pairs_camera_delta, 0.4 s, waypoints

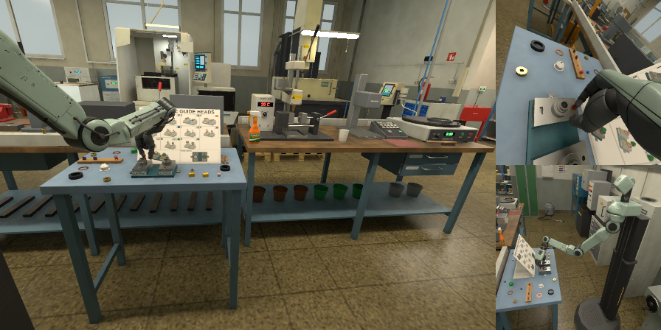R -476 -47 1099, -5 92 38, -88 -22 42, 10, tips 19 35 149, 21 76 149, 8 52 89, -13 48 80. Base. Camera 1320, 5 -93 -37

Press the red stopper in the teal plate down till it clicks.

position x=+1 y=+14 z=+5 rotation rx=-0.6 ry=+0.2 rz=-0.3 grip=+1 thumb thumb_x=+0 thumb_y=+1 thumb_z=+0 index index_x=-1 index_y=+2 index_z=+1 middle middle_x=+0 middle_y=+0 middle_z=+0 ring ring_x=+0 ring_y=+0 ring_z=+0 | base forward=+0 left=+0 turn_left=+0.0
